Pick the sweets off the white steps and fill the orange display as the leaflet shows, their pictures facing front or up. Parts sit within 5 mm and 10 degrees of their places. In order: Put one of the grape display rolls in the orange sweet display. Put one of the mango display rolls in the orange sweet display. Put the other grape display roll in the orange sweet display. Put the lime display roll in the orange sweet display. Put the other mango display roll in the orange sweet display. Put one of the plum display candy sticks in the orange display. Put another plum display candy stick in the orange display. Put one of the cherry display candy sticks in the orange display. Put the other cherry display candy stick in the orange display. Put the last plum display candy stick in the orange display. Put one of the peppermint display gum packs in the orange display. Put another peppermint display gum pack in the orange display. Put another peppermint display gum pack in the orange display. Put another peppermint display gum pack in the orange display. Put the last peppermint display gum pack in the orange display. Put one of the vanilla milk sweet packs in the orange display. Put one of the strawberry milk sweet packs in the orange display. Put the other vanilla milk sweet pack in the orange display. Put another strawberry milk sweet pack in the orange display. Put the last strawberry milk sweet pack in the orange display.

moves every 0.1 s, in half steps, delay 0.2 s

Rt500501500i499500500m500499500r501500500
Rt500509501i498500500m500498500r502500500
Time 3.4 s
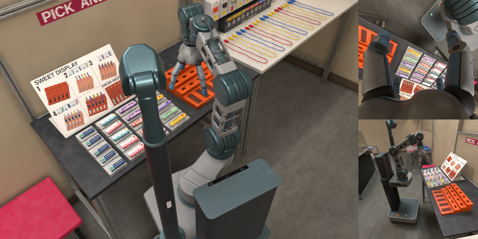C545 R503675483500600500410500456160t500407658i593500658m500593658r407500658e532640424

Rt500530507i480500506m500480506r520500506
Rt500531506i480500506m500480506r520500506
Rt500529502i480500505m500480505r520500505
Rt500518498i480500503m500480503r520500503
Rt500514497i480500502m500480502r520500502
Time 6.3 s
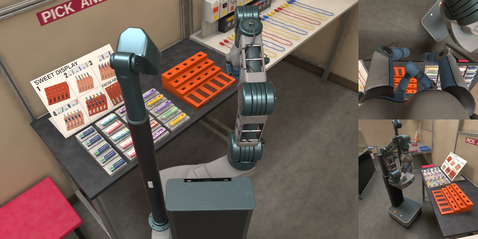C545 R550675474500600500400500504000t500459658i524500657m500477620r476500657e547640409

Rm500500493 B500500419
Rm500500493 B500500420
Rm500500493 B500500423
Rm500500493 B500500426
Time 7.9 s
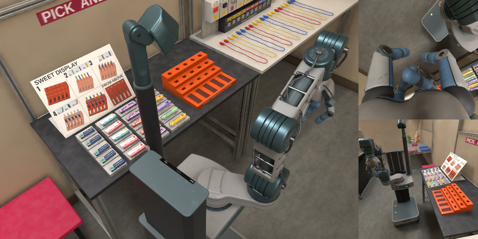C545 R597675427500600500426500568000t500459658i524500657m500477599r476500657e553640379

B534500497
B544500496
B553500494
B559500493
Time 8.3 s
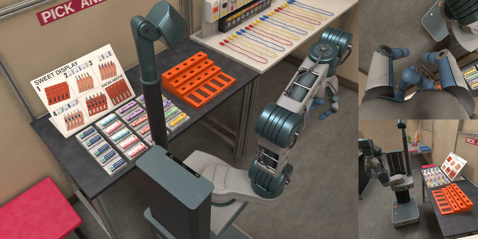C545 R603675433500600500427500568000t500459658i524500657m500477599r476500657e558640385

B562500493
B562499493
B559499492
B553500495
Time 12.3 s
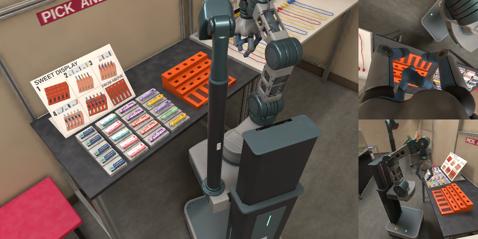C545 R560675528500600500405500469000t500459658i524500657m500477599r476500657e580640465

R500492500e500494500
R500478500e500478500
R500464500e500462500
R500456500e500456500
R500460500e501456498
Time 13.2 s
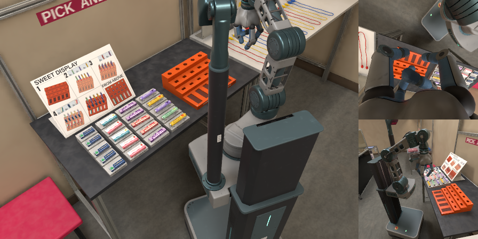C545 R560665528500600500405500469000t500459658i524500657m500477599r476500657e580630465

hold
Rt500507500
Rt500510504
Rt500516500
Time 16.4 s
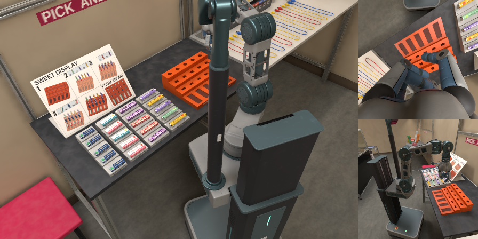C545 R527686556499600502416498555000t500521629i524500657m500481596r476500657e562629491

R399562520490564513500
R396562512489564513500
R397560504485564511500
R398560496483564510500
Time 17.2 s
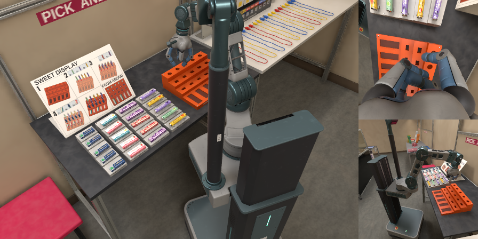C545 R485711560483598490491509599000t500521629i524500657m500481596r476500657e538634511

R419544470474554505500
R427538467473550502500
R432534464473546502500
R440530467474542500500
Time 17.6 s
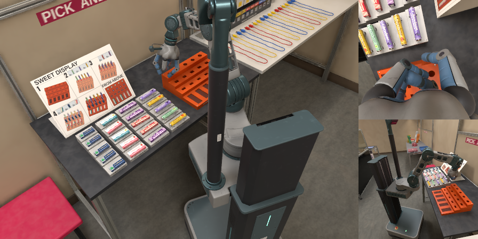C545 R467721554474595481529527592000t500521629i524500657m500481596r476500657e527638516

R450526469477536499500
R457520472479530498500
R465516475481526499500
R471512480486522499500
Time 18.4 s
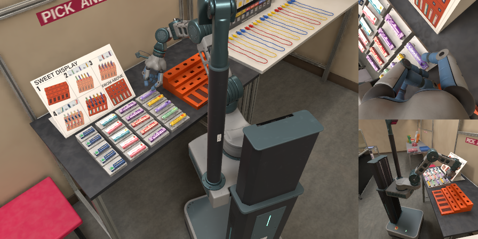C545 R449729543465588468563547561000t500521629i524500657m500481596r476500657e515643521

R500500500500500500500
hold
hold
hold
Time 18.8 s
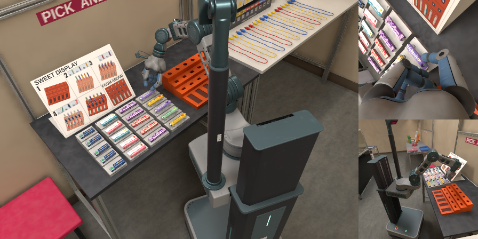C545 R449729543465588467564548560000t500521629i524500657m500481596r476500657e515644521

R503498499
hold
hold
hold
R503520499
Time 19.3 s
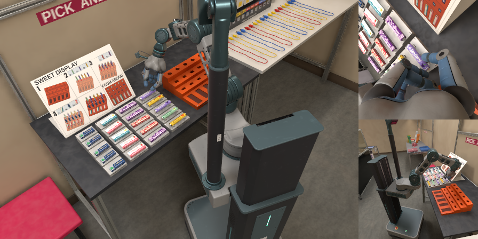C545 R449729543465588467564548560000t500521629i524500657m500481596r476500657e515643521

R506538496
R505544498500502500500
R503536499
R500520500
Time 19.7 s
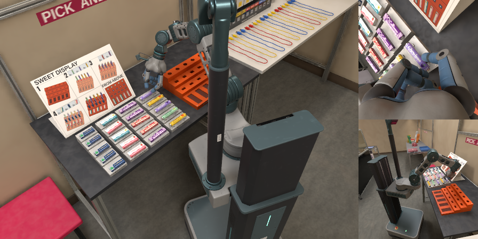C545 R449733542465588467564548560000t500521629i524500657m500481596r476500657e514644522

R500508500
Rt500509490
Rt500514483
hold
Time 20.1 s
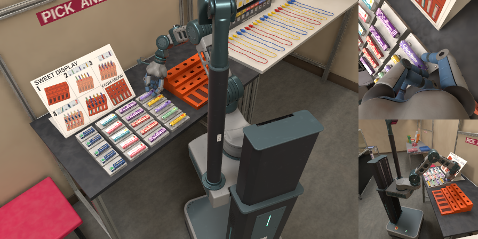C545 R450738542465588467564548560000t500521629i524500657m500481596r476500657e514645522

Rt500511488i492500501m500495501r508500501
Rt500507493m500495500
Rt500505494i492500501m500494500r508500501
Ri492500499r508500499
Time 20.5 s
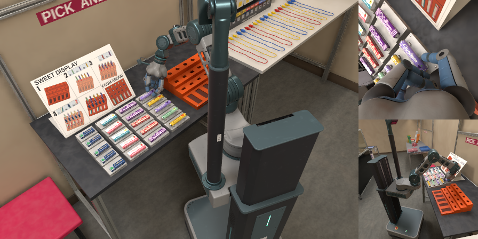C545 R450738542465588467564548560000t500524626i523500658m500483595r477500658e514645522

Ri491500499r509500499
Ri491500499r509500499
Ri489500498r511500498
Ri485500494r515500494
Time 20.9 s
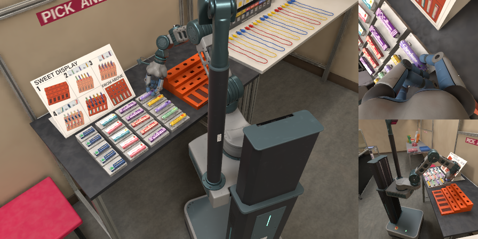C545 R450738542465588468564548560000t500523627i518500660m500483595r482500660e514645522

Ri482500491r518500491
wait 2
R498486499
R500468500
R500452500
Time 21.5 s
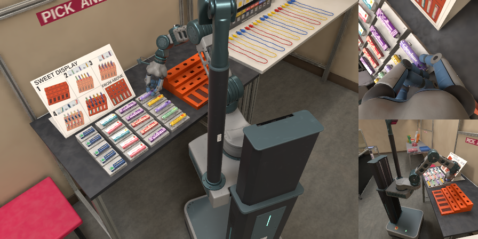C545 R450737542465588468564548560000t500523627i517500661m500482595r483500661e514645522

R501450498
R500468500
R500488500
hold
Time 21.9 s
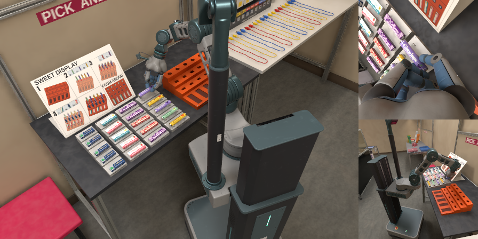C545 R450729542465588468564548560000t500523627i517500661m500482595r483500661e515643520

hold
R509492504504494500500
R522486511511488500500
R537484521518482498500
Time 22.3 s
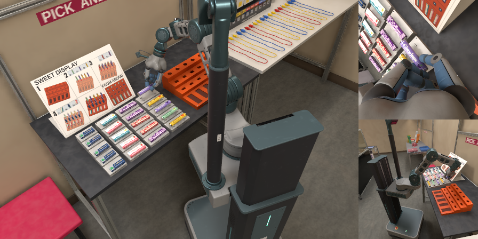C545 R450728542465588468564548560000t500523627i517500661m500482595r483500661e515642520

R547484527524478499500
R556484531528476500500
R558482534529474498500
R559482536529472498500
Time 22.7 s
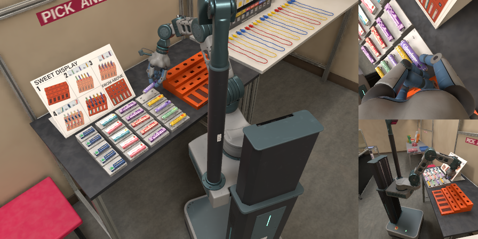C545 R456725546469591474557540572000t500523627i517500661m500482595r483500661e520639517

R556482537530472499500
R557482540530472499500
R557480540531472497500
R554482543529472497500
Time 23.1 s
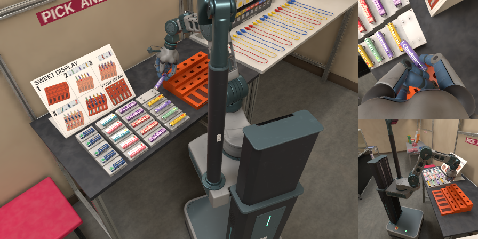C545 R468722554472595488541523588000t500523627i517500661m500482595r483500661e528635511

R554484543529472497500
R553484545530472499500
R551484546530472499500
R551482546530472499500e539496488
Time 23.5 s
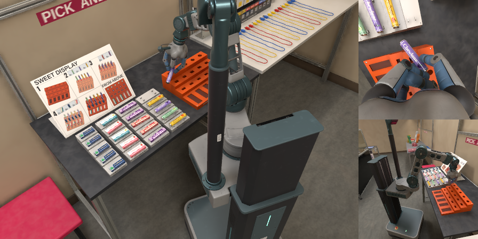C545 R480718563474597503522503597000t500523627i517500661m500482595r483500661e536632506

R550482548529472498500
R549482550529472498500
R546484551530472499500
R546484551530472499500
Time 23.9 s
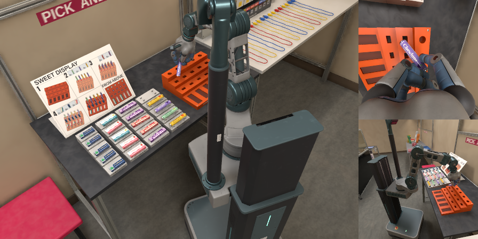C545 R491715573472594518502482598000t500523627i517500661m500482595r483500661e543631503

R548484552530472499500
R546484553530472499500
R543484554530472499500
R542484556530474499500
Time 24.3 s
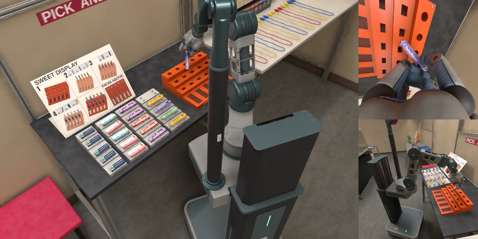C545 R500711585467589532482461591000t500523627i517500661m500482595r483500661e550631502

R542486558530474499500
R536486560530472501500
R535486559528472500500
R531490558528474500500
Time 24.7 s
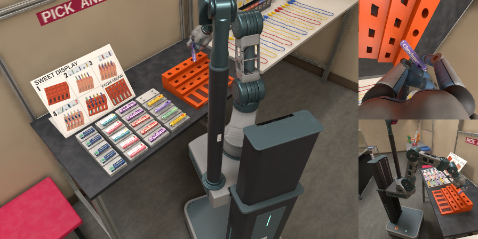C545 R509708597461581543465444575000t500523627i517500661m500482595r483500661e556632504

R523498550524478499500
R512512535515486500500
R503520519508494501500
R499518508
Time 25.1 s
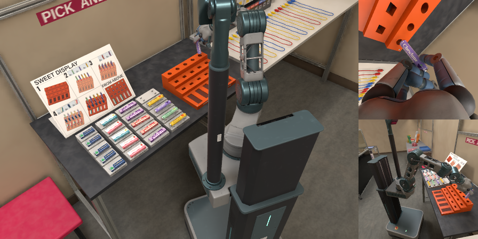C545 R515706608452573549453431555000t500523627i517500661m500482595r483500661e561635512

R499510502
R499504502
hold
hold
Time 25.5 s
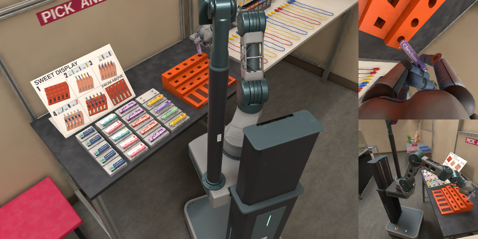C545 R515709611451571551451429551000t500523627i517500661m500482595r483500661e561636515

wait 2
R501506498502500501500
R501512498
R503512499501500503500
R500510500
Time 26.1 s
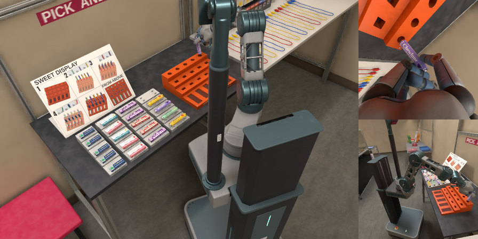C545 R515710611451570551452429551000t500523627i517500661m500482595r483500661e561636515

R499506502
hold
R499500502503500503500
R503502497508500507500
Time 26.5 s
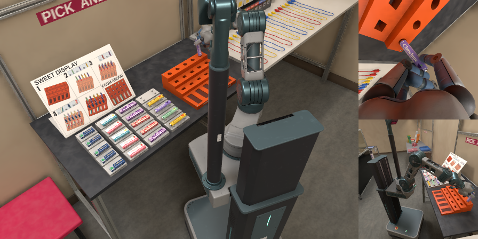C545 R515712611450570551452428551000t500523627i517500661m500482595r483500661e562637516

R508508490515500512500
R512510485519500516500
R516514483522500520500
R516516483522498522500
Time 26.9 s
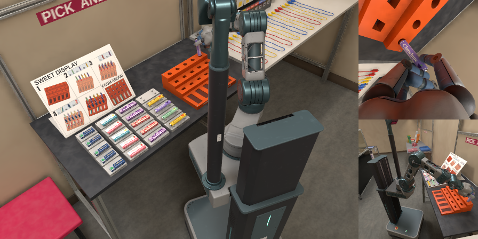C545 R515713611447564555456423547000t500523627i517500661m500482595r483500661e563637515

R511518487514500514500
R507520494
R499522497
R498522499
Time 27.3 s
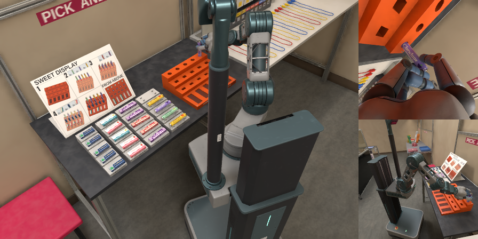C545 R518715608440549563466413536000t500523627i517500661m500482595r483500661e569638516

R500512500
hold
hold
hold
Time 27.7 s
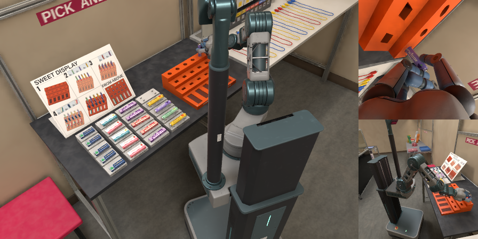C545 R518719608439549563467413536000t500523627i517500661m500482595r483500661e569640518

Ri503500500r497500500
R500500500i505500500r495500500
Ri506500500r494500500
hold
Ri501500499r499500499
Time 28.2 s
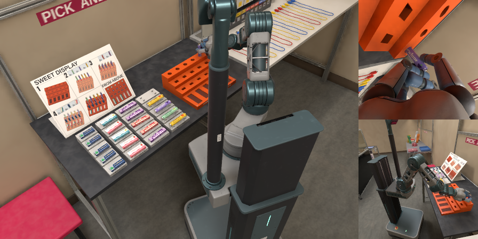C545 R518719608439549563467413536000t500523627i519500661m500482595r481500661e569640518

Ri499500498r501500498
hold
Ri500500498r500500498
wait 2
Ri500500499
Rr500500499
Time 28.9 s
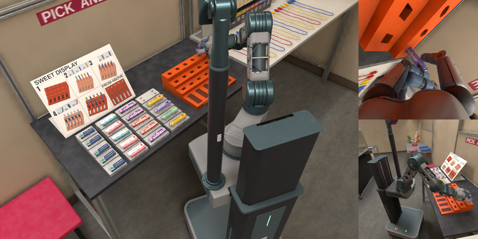C545 R518719608439549563467413536000t500523627i522500658m500482595r478500658e569640518

hold
R505496493
R516488483498502499500
R514482469491506501500
R504484458480512501500
R484490453474518500500
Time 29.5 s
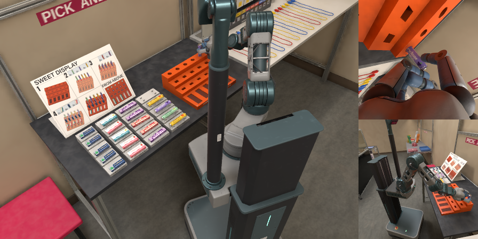C545 R520718605440550563467413537000t500523627i522500657m500482595r478500657e570639516

R467498453470522501500
R458504453468524500500
R456506454468524500500
R454504454468522500500
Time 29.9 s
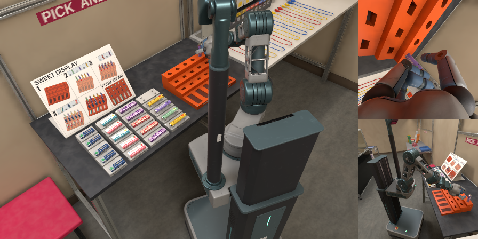C545 R516717596447561560474422556000t500523627i522500657m500482595r478500657e565633505

R456504454468522500500
R456506454468524500500
R456506454468524500500
R456506454468522500500e477498489
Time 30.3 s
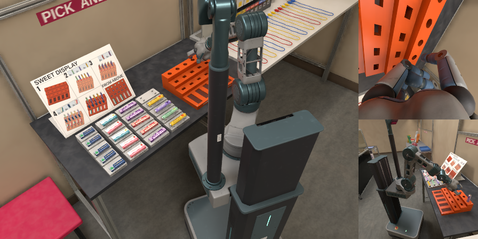C545 R508718586456573552485437576000t500523627i522500657m500482595r478500657e557630497

R458504455468522500500
R458504455468522500500
R455506456468522500500
R455506456468522500500
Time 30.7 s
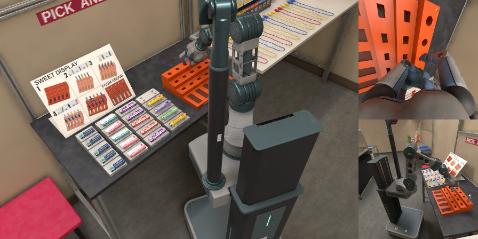C545 R499719576464584541499456590000t500523627i522500657m500482595r478500657e552629494

R458506455468522500500
R458506455468522500500
R458506455468522500500
R457506457469522503500
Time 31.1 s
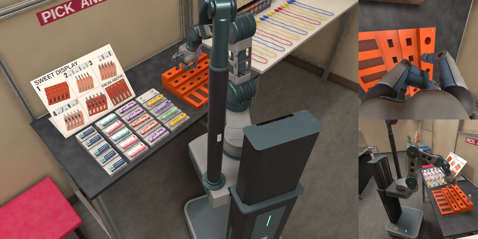C545 R490721566469592526515478596000t500523627i522500658m500482595r478500657e546629495

R458506455469522503500
R458508455468522500500
R458508455468522500500
R458506455467522502500
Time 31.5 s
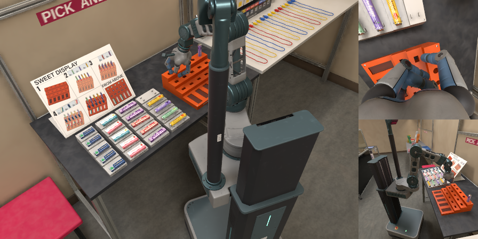C545 R481722556471595510531500595000t500523627i522500658m500482595r478500657e540630497

R459506456469522503500
R458508455470522501500
R458508455468522500500
R458506455467522502500
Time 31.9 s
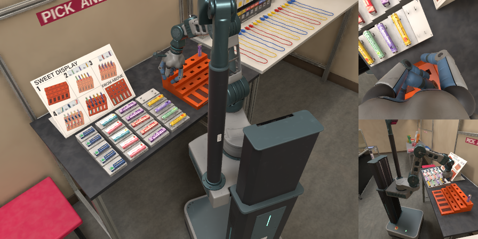C545 R473724547471595493545520587000t500523627i522500657m500482595r478500657e533631502

R459508456467522502500
R462512459469522503500
R467516465471520502500
R477520476480514503500
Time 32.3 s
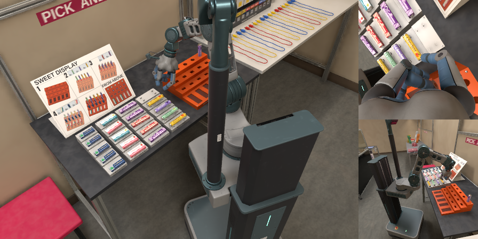C545 R464725537469592476558539572000t500523627i522500658m500482595r478500657e527633507

R489524489488508502500
R498522495
R500514500497502501500
R500506500
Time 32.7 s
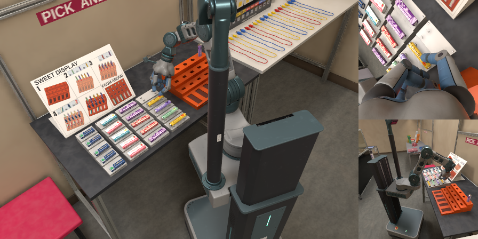C545 R460730532465588467564548561000t500523627i522500657m500482595r478500657e523636511

hold
hold
hold
hold
hold
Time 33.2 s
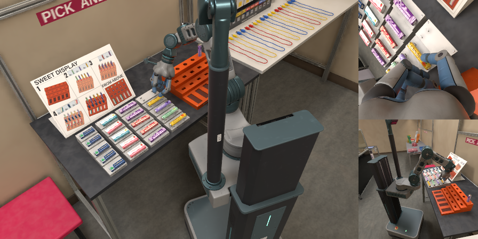C545 R460731532465588467564548560000t500523627i522500658m500482595r478500657e522636512

R499520502
R499538504501500498500
R497546501
R498538499
R500522500
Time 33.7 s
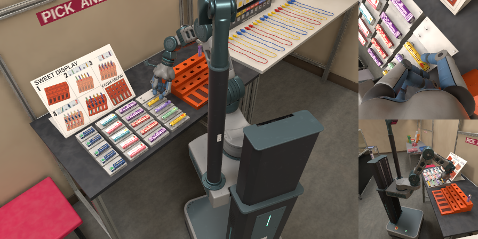C545 R460736533465588467564548560000t500523627i522500658m500482595r478500657e521637514

hold
Rt500507492
Rt500511487
Rt500509490
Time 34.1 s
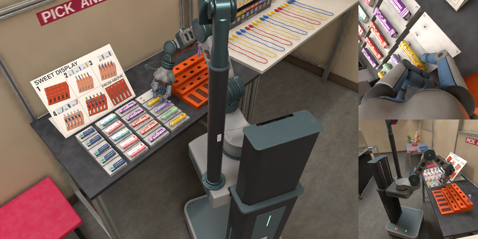C545 R460740533466588467564548560000t500523627i522500658m500482595r478500657e520639516

Rt500506493i492500500m500495500r508500500
Rt500505494
Rt500505494i492500500r508500500
Ri492500500r508500500
hold
Ri491500499r508500500
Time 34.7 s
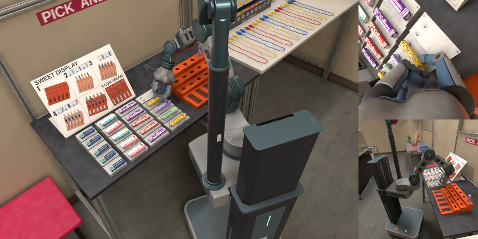C545 R460740533465588467564548560000t500523626i518500659m500483594r482500659e520639516

Ri487500496r512500497
Rt500505494i483500492r516500493
hold
hold
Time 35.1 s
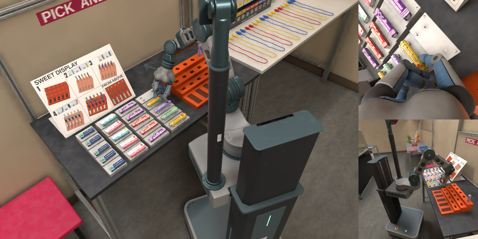C545 R460739533465588467564548560000t500523626i517500661m500483594r482500662e520639516

R498488499
R498470499
R498454499
R503450499
R502466501
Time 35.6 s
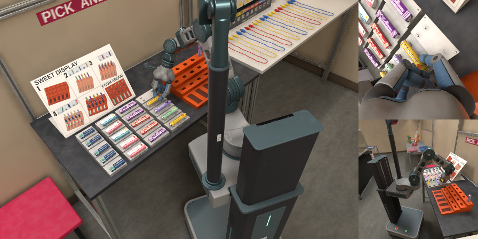C545 R459737532466588467564548560000t500523626i517500661m500483594r482500661e520638514

R500488500500500500500
hold
hold
hold
